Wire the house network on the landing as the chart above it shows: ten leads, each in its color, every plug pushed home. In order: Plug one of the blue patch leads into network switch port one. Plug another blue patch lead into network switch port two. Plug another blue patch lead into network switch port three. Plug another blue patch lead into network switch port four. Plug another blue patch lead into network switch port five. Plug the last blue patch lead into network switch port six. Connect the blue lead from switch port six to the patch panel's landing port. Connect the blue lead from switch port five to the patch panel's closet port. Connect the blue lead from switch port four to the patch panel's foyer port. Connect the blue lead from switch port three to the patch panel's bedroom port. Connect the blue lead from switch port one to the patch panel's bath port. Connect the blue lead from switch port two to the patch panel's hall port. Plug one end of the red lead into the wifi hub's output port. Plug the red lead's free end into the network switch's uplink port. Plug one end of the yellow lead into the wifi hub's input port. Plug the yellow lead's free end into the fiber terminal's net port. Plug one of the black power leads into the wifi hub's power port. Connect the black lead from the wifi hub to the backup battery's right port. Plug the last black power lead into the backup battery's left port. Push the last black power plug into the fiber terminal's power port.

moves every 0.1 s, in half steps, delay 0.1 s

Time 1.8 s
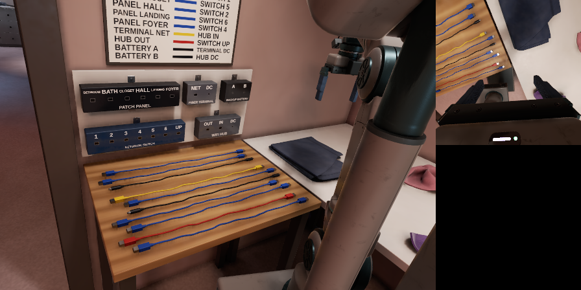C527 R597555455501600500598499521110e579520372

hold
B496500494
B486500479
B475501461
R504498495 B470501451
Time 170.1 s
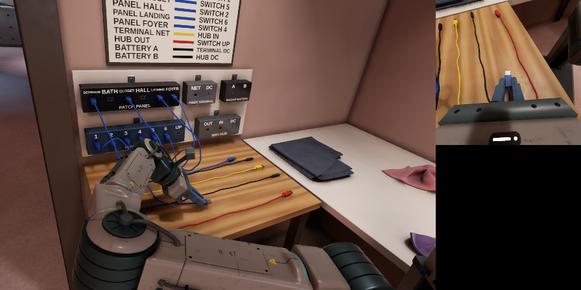C527 R503631415568571521529500404014e475578316

R453478484500452500500
R447480482502444501500e529474421
R444480479502442501500e533472420
R443478476500444500500
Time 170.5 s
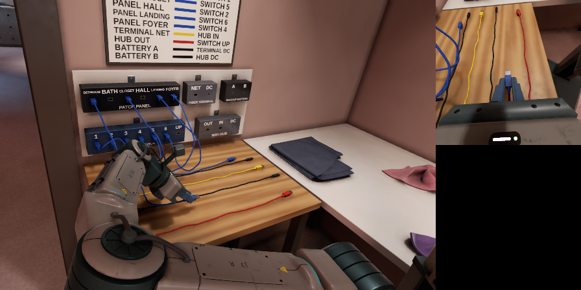C527 R493626411557571541558500419014e479572302

R447480476500446500500
R457484477500456500500
R468486483500466500500
R474488489500474500500
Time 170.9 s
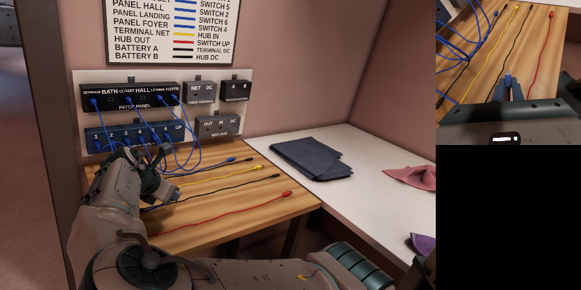C527 R482622406538571560584500446014e488564288

R474486489500476500500
R461474491500466500500
R446458499500456500500
R437436512500450500500
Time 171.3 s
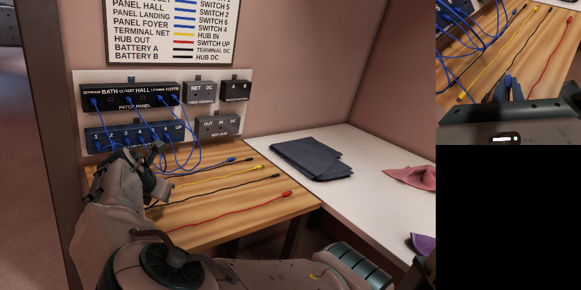C527 R476618404525571566594500465014e493557285

R429420529500450500500
R430410544500456500500
R435408554500462500500
R440408558501468503500
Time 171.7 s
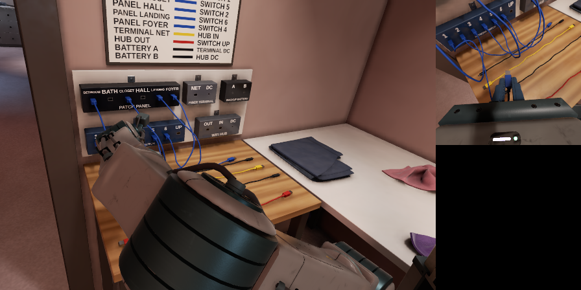C527 R462602409501571570600499499014e502541291

R445410562501470503500
R444416566500472500500
R445424568500474500500
R448444567499476502500
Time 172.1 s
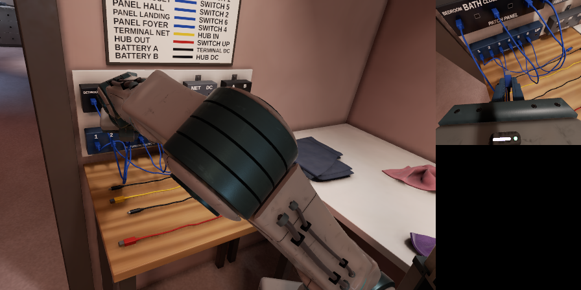C527 R449583422485571569598500522014e506530308

R454464562499478502500e493496576
R457484564500482500500e486508571
R457496564500484500500e484512573
R459506566501484503500
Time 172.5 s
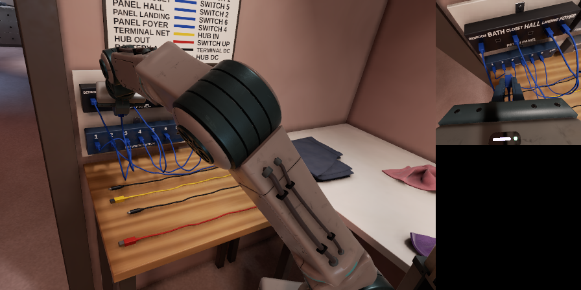C527 R439575435475571566593500536014e505528325

R461514565501484503500
R465518560500486500500
R470514551500490500500
R480512535499494502500
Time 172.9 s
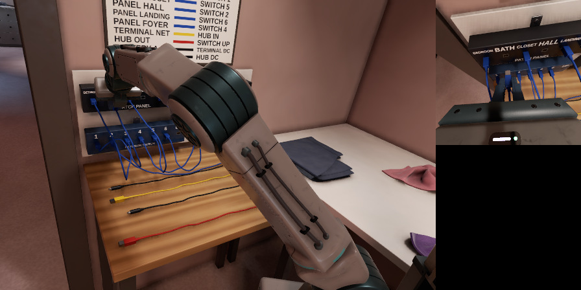C527 R431576449468571563589500546014e501532340

R488506517499496502500
R496502507
hold
hold
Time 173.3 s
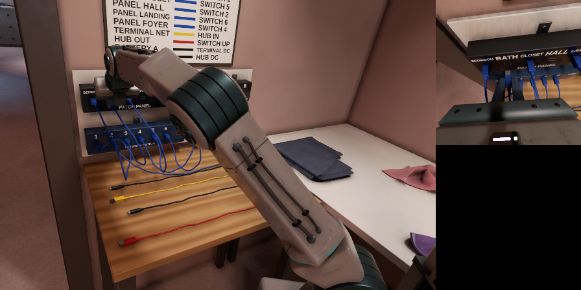C527 R428577454465571561587500549014e500535346

hold
hold
R500498500
R501494504
R499492508501498498500
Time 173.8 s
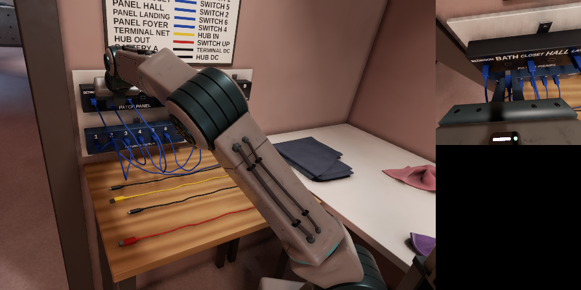C527 R428577454465571561587500549014e500535346

R499492508
R497492508
R495494509
R494496511
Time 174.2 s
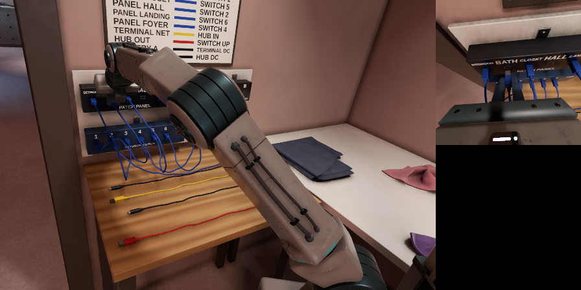C527 R428576456465571561587499550014e500535348

R494500511
R494500511
R494502511
R494504511
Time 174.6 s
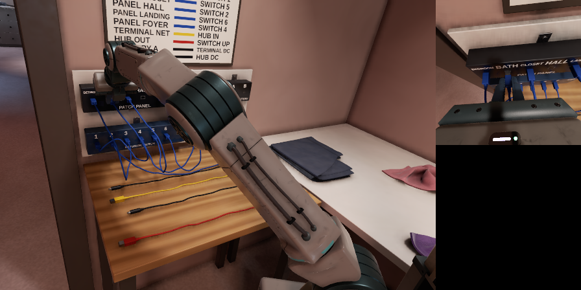C527 R426575458465571561587499550014e499537350

R494502513
R491502514
R491502514
R490502518
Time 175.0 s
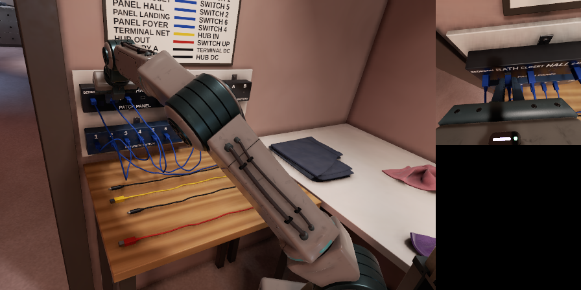C527 R426575459466572561587499550014e498539353

R489502520
R489502520
R487502521
R485502525
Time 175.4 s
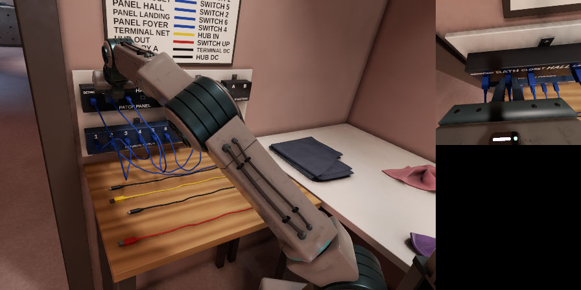C527 R425575460466572560587499550014e497541355

R496504505502500501500
hold
hold
R498504506502500501500
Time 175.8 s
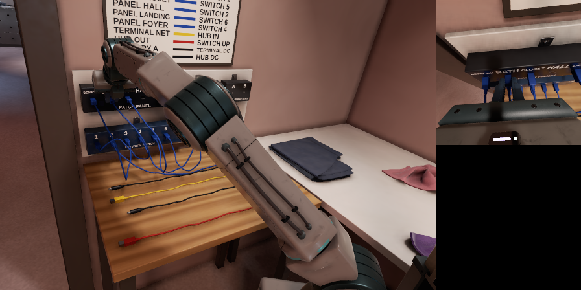C527 R425575460466572560587499550014e498540355

hold
R496504505
R496502505504500501500
R497502503
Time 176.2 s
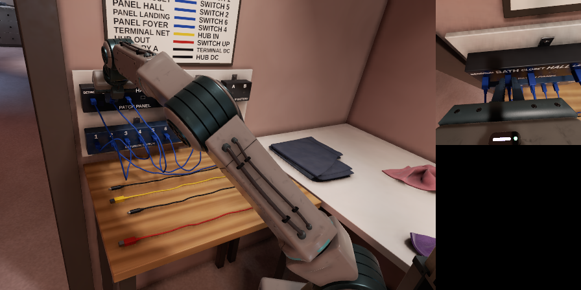C527 R425575460466572561587499550014e498540354

R499502502
hold
hold
R499502502500500500510
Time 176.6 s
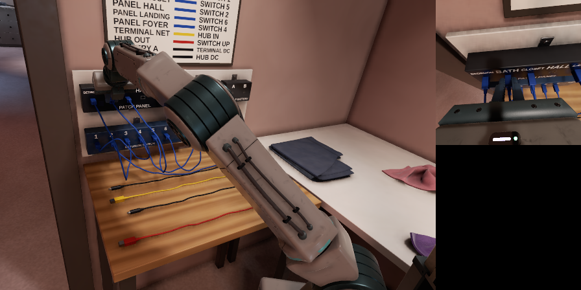C527 R425575460466571562587499550014e498539353

hold
hold
hold
R502492494
R510478482499500502500
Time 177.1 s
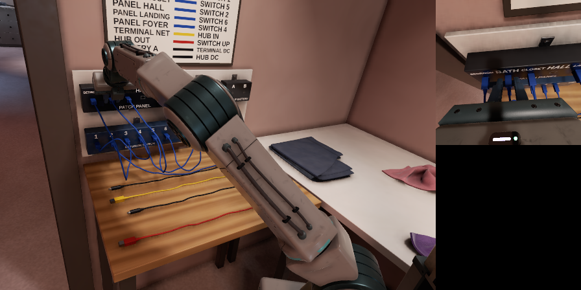C527 R425576460466571562587499550024e498540353

R526464473
R549458472497504501500
R575462485497512501500
R599476508496518499500
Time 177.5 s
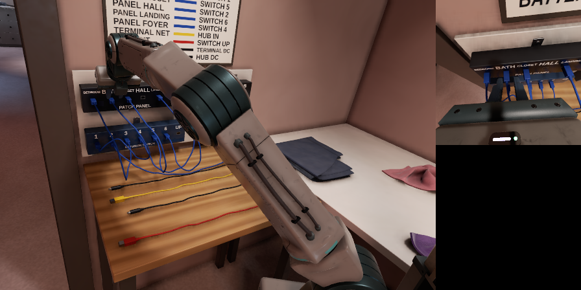C527 R430569456465571562587500549024e502533348

R616488526495522496503
R624496538494526498500
R627494537494526498500
R628492535494524498500e525482500
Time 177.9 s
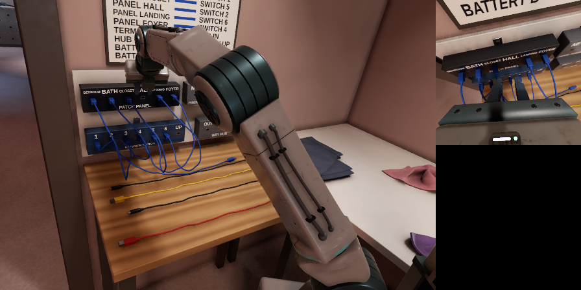C527 R453566460475573564594501535027e510526345

R627494537494524498500
R623496535496526499500
R624494533496526499500
R624496533496524499503
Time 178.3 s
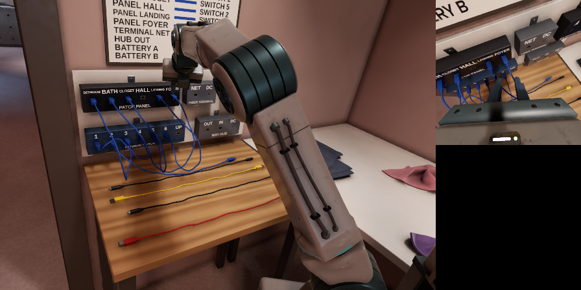C527 R480565468488575565598501518027e515522346

R623508535494524498504
R618526538496526499500
R608550536498526499500
R590576534501522498500
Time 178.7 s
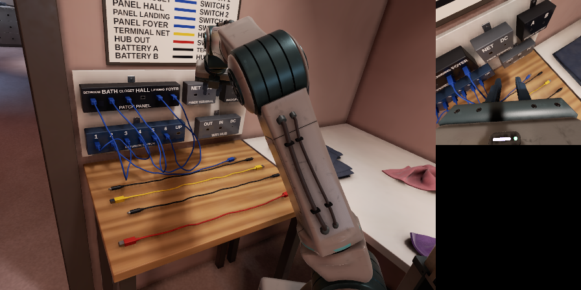C527 R506567475500577563600501500031e520521351

R568598531503518499503
R544614527504516499500e468534533
R526622522504514499500e461540533
R517626518505510497500e464542537
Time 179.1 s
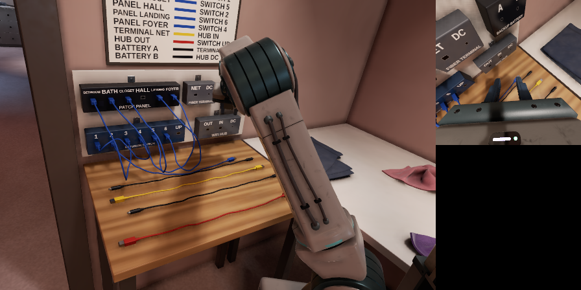C527 R521586482509577564599501486034e516525358

R515622518507510498503e468544540
R516612520506510500500e469548542
R513600523504510499500e471552543
R513586525504512499500e473554542
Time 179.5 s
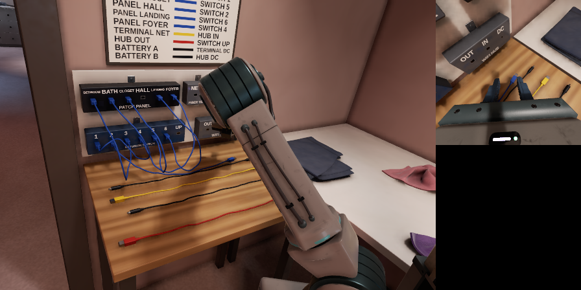C527 R524612486514574566598500478037e509535366

R513574525505512497500
R512564527505512497500
R511554525504510499500
R507534517502508501500
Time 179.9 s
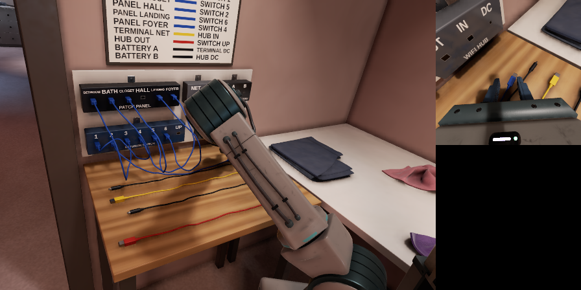C527 R527628492521572566595500470037e503547374

R506516508502504501500
hold
hold
hold
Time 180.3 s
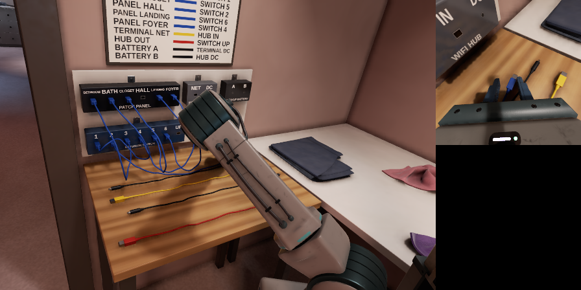C527 R528633494524571567594501466037e501552377

hold
R499506502499504497500
R501510504499506497500
R501514504
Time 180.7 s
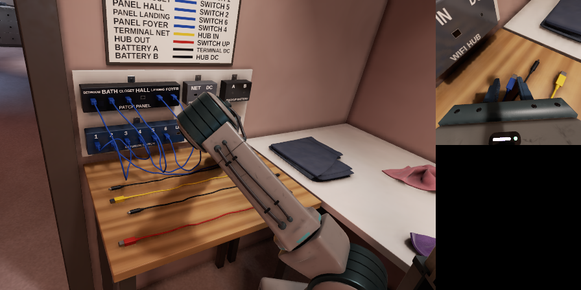C527 R528634495525571566594500465037e500553377

R506514502
R504514499
R500512500
R500506500
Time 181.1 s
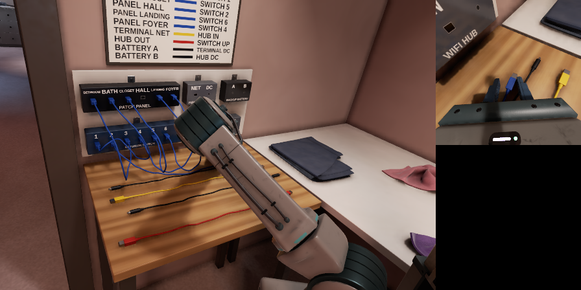C527 R528637495526571566593499464037e499556378

R500504500500500500463
R500502500
hold
hold
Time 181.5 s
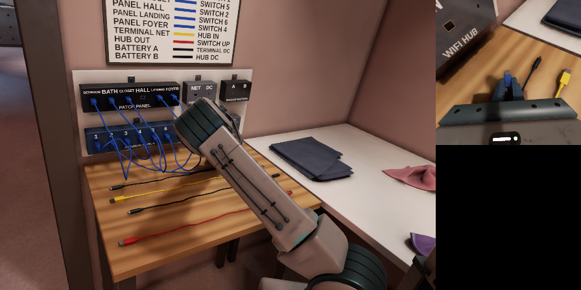C527 R528637495526571566593500464014e499556378

R503500499
R504486489
R503470472
R500456443495490503500
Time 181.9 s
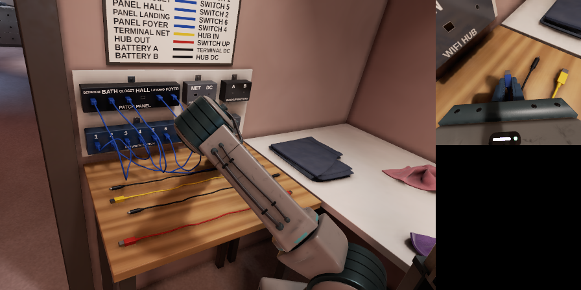C527 R529635493526571566593499464014e499555378

R498458417488478504500
R497468396479468506500
R490482385475462504500
R481486382475458504500
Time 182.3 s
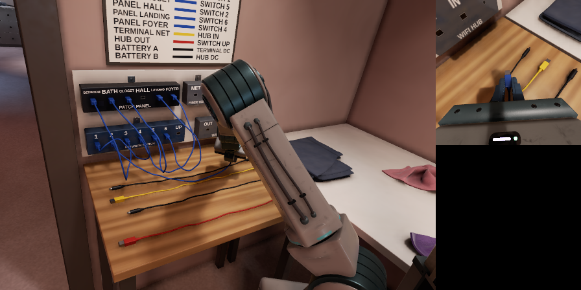C527 R528628475513578562598499481014e511535368

R470484382478458503500
R456482386481462500500
R442484390485466499500
R432484395490472499500
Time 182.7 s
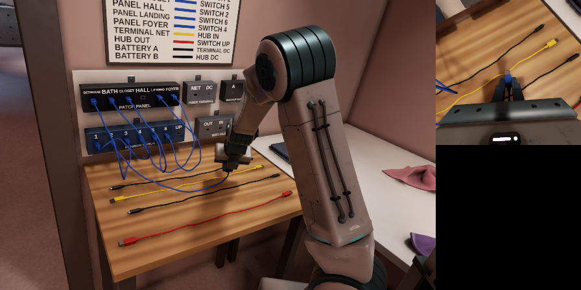C527 R521624451496586552600500509014e530517357

R428484402494474498500
R418482407496476499500
R413478414498478499500
R410468423498478499500
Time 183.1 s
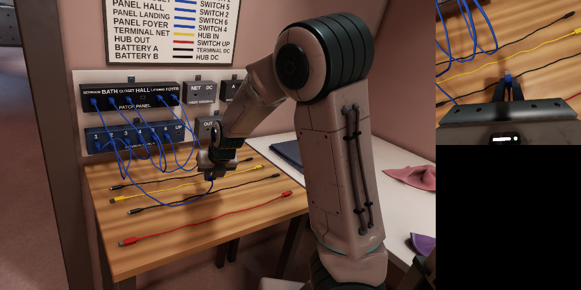C527 R505621430487587547596500527014e534512342

R408458435500476500500
R407438462500476500500e510494465
R411422489500476500500e508496484
R422414518500478500500e501498504
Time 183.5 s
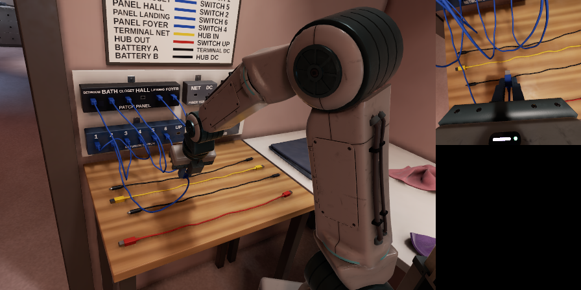C527 R486610419480587544590499543014e536510331

R435408541499482502500e494502519
R449406559499484502500e484508528
R452408566500484500500
R455416571501488503500
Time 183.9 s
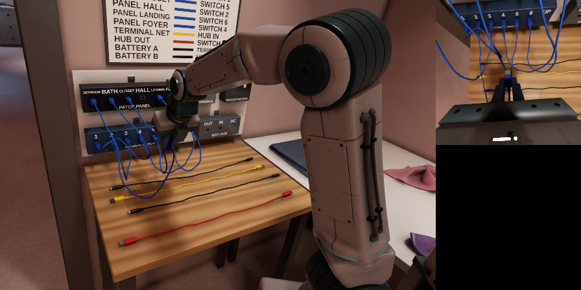C527 R473591428474588541584499555014e534511333

R454426575503492503500
R459444573507496504500
R461464567510498508500
R463482566513502511500
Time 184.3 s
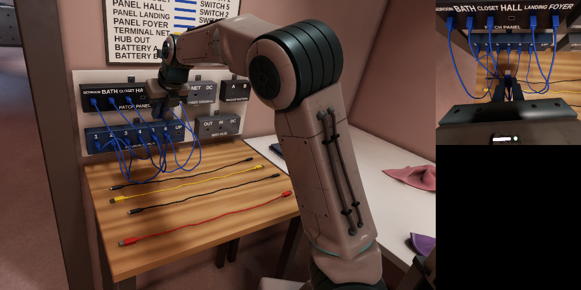C527 R464576443470586542581499559014e526515342

R462492568515506511500
R462502568518510510500
R464510564518512510500
R468514559517510512500
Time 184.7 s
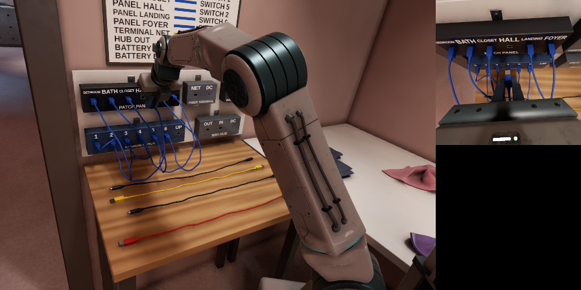C527 R456575457467579552584499555014e518521349

R473512550515510511500
R484506535511506506500
R490502518508504503500
R497500508
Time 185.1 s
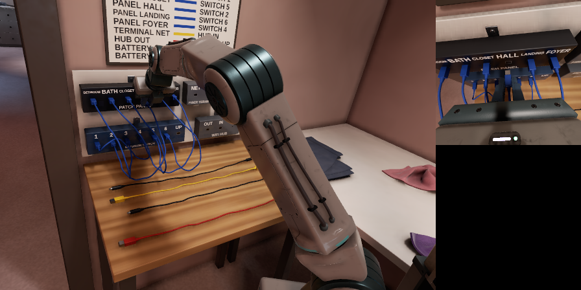C527 R451577466465572561586499550014e512526353

R499502502
hold
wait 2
R499498502
R499494504498500499500
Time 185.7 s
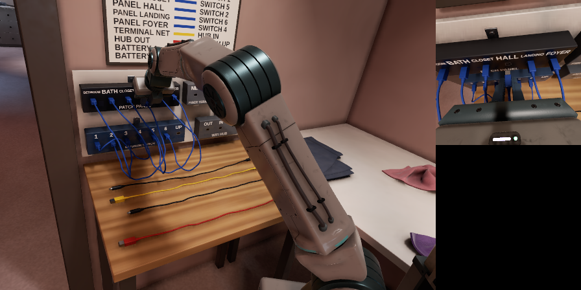C527 R450578467465571562587499549014e511527353

R500492506499500497500
R499492508499498497500
R499494510
R497496509
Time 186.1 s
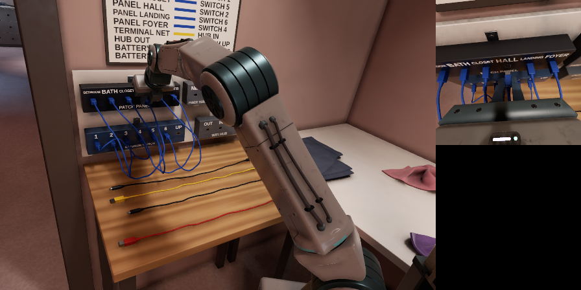C527 R450576468466572561587499550014e511528354

R495498509
R494500511
R494502511
R492502510
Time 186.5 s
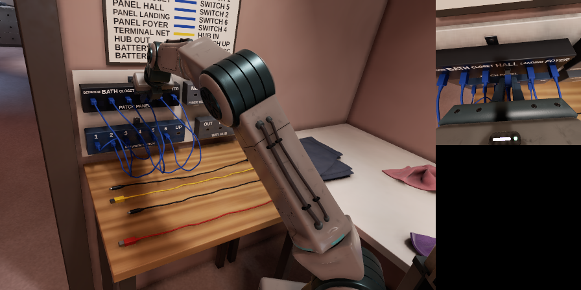C527 R449576470466572561586499550014e510529356

R492502510
R492502512
R491502514
R491502514
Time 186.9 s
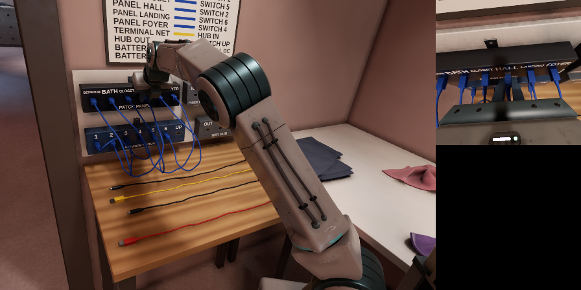C527 R448576472466572561587499550014e509531358

R490502518
R489502521502500501500
R489502520
R488502523
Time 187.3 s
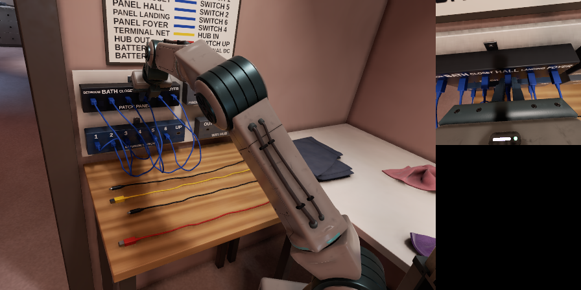C527 R448576473467573560587499550014e508532360

R485502527
R496504505502500501500
hold
hold
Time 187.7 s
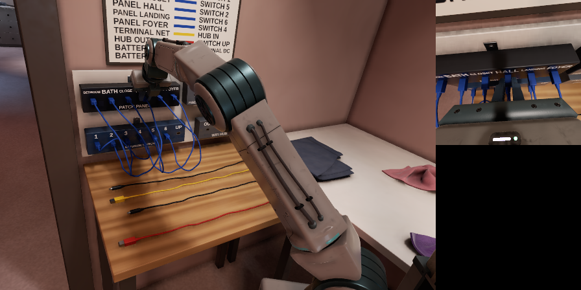C527 R448576473467574559587498550014e508533361

R498504506502500501500
hold
hold
R497502503502500501500
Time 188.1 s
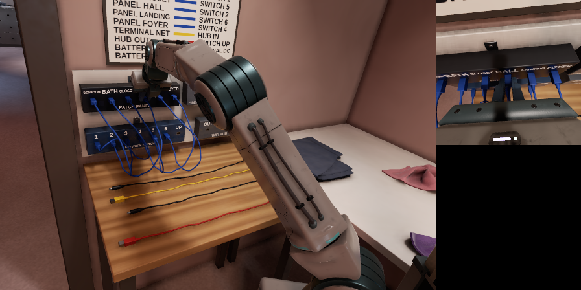C527 R448576473467573560587498550014e508532360

R497502501
hold
hold
R499502502500498500510
hold
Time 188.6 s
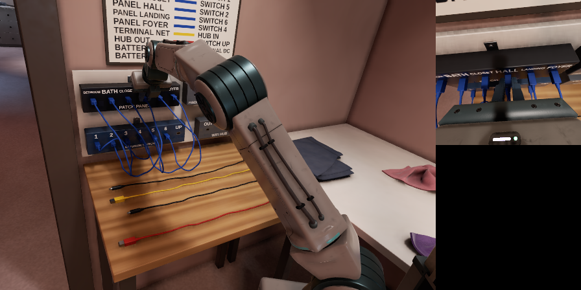C527 R448576473467572561587498550014e508532360

hold
hold
R503490492502500501500
R511476480501500503500
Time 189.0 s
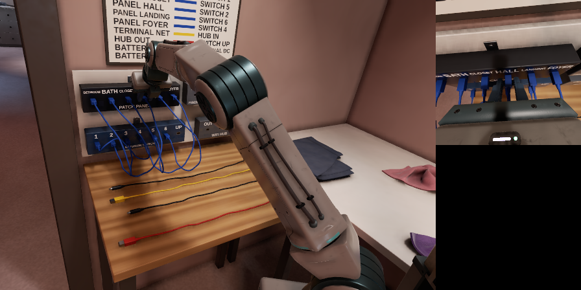C527 R448576473466572560586498550024e509532360

R531462464501504503500
R557454456499510502500
R580460455497520501500
R606474462496528499500
